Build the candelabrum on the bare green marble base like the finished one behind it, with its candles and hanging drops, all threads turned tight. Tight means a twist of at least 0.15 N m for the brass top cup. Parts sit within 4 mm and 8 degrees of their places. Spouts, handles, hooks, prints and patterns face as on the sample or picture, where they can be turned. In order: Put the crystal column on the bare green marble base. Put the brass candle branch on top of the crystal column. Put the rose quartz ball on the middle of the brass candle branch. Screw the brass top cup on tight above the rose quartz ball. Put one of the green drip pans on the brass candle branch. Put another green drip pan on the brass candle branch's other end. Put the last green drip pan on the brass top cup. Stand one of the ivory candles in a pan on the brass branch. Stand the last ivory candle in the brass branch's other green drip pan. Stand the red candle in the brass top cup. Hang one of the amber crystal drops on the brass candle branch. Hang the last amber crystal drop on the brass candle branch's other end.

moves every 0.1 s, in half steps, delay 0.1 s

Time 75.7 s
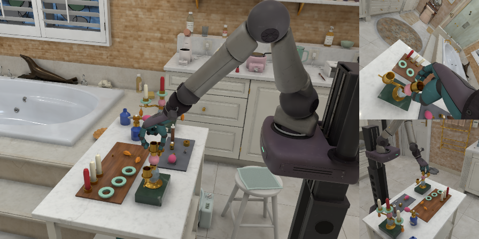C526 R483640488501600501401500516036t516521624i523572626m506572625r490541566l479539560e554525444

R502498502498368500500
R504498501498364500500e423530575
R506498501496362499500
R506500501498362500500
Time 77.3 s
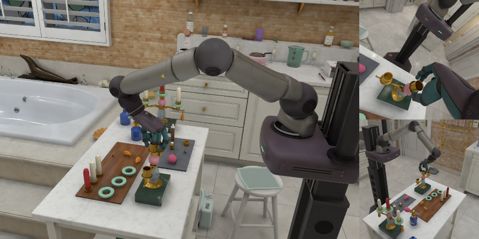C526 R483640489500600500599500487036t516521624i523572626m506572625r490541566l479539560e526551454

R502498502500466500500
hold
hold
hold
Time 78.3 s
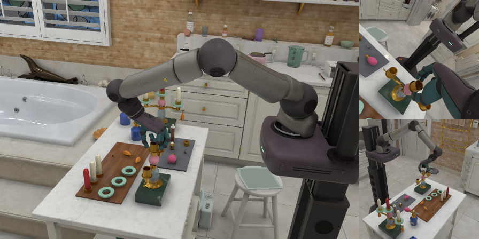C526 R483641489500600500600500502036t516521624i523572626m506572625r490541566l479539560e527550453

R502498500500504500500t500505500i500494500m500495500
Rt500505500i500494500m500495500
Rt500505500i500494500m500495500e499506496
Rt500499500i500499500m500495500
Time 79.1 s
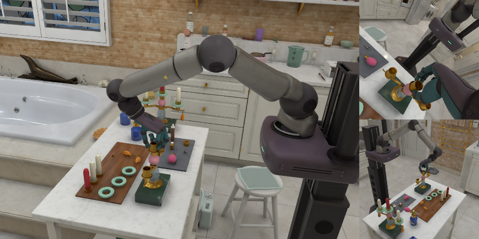C526 R483640489500600500600500500024t515526624i524565626m506565625r490541566l479539560e527548455

R504498503500532502500r500500497
R504498501500564502500m500496499r500500497l501501497
R504498501500598502500i499494499
R504498501498622500500t502510498r500500497e493484558
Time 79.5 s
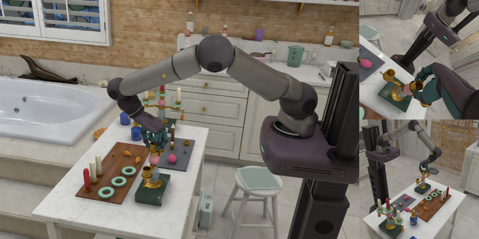C526 R483640489500600501599500483022t515527624i524564625m506564625r490541563l479539556e526548457

R504498501498634500500t502512497i499494498m500496498r499500497l500500498
R502498500498636500500t502514497i499493498m500495498l500500498
R502498500500636502500r500501497l500500498
R502498500500636502500l500501498
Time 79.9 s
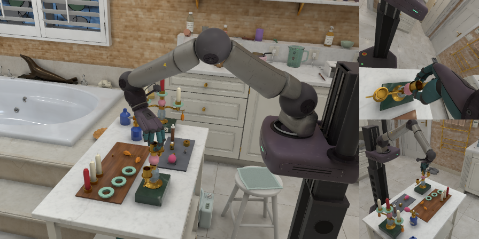C526 R483641489501600501554500416021t514527624i524563625m506564625r490540559l479540553e527543467

R502498498500638502500r500501498
R502498500500638502500
R502498500500638502500
R500498500500636502500t504514496r500501499l500501499
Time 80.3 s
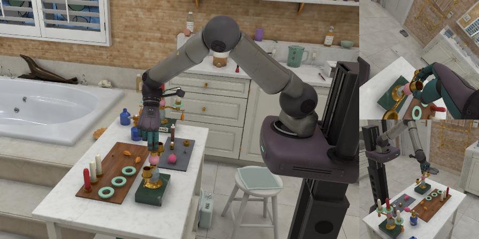C526 R483641489500600500487500401021t514527624i524563625m506564625r490541557l479541552e532536466

R500498500500636500500
R500498500500636500500
R502498500502636500500
R502498500502636502500e574470429
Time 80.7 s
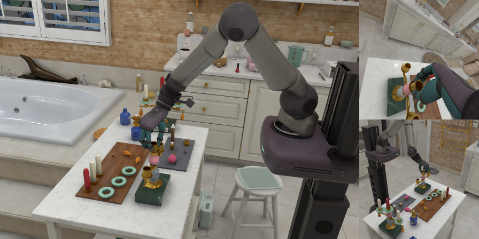C526 R483641489501600500420500440022t515526624i524563625m506563625r490542556l478542551e542528460

R502498500502636500500
R504500501502628500500
R502500500502616500500
R500498500504608503500e523464548
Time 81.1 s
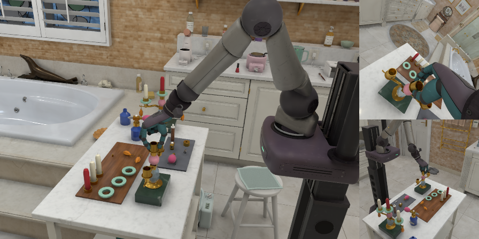C526 R483641489501600499401501514021t514527624i524563625m506563625r490542556l478542551e553523450

R500496502504614503500
R500496502502624500500
R502498500500632498500
R504498501500636498500
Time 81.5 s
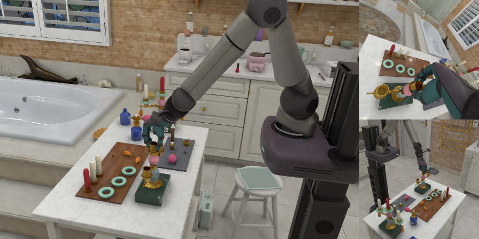C526 R483641489499600500431499572021t514526624i524562625m506563625r490542556l478542551e555518457

R504498499500636498500
R502498500500636498500
R502498500500636498500t506515497r499501500
R504498501500632498500
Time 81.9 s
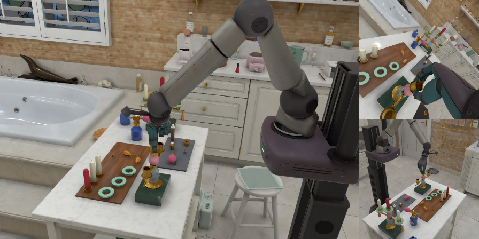C526 R483641489499600500503500600021t513527624i524562625m506564625r490542556l478542551e547525455

R504498501500614500500
R504498501498586500500
R504498501498552500500t509514497
hold
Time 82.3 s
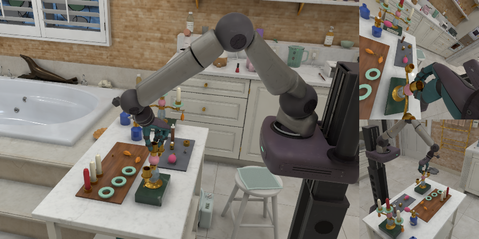C526 R483641489499600501565500576021t511528624i524562625m506565625r490543556l478542551e537535456

hold
hold
Rt509513497i498492498
R501500504500496500500t505506499i499496499m500498499
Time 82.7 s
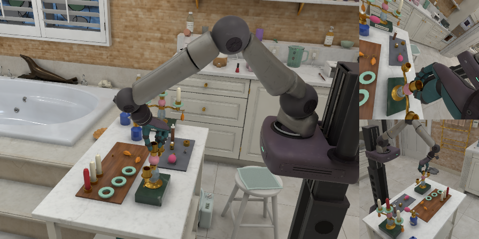C526 R483641489500600500573500569021t512528624i525564626m506564625r490543556l478542551e535536456

R501500504500490500500t500499500i500501500m500501500
R501498504500478500500t500498500i500502500m500503500
R500498502500460500500t500496500i500505500m500505500
R500498502500430500500t502494500i500508500m500507500r500499502l500499502
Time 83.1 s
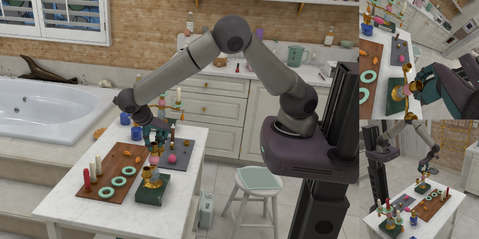C526 R483641489500600500568500574025t511525624i524565626m506566625r490543556l478542551e536536456

R502498502500402500500t503495500i500506500r500497504l500499503e548454490
R502498500500400500500t503498500i499503500r500498506l501498506
R502498500500414500500r500500504l500500504
R502500498500446500500t501501500r500500503l500500502
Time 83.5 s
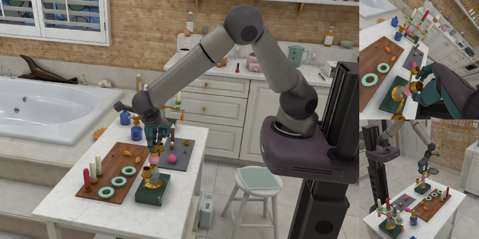C526 R483641489500600500523500597036t514521624i524572626m506572625r490540561l478540555e542529455

Rr500500502l500500502
Rr500500502
Rr500500502
Rr500500502l501500502
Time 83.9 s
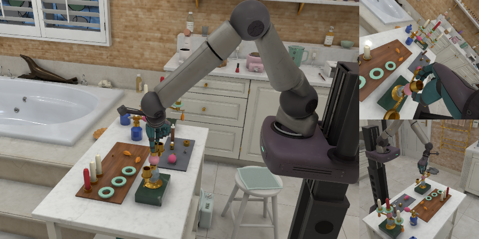C526 R483641489500600500506500600035t515521624i524572626m506572625r490541564l478540558e546526454

hold
R502498502500502500500t500505500i500494500m500496500l501499502
R502498502500504500500
Rt500505500i500494499m500496500
R502498502500504500500t500504500i500493499m500496500
Rt500499500i500494500m500496500
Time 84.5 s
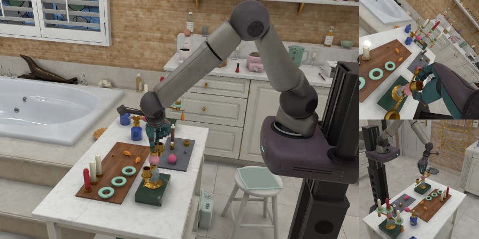C526 R483641489500600500508500600027t515525624i524566626m506568625r490541566l479539560e546526454

Rt500499500i500501500m500496500
Rm500495500
R504500501500502502500t501507499i499496499m500499500l500500499
R504500501500512502500t502517496i499490498m500494497r500500498l500500498
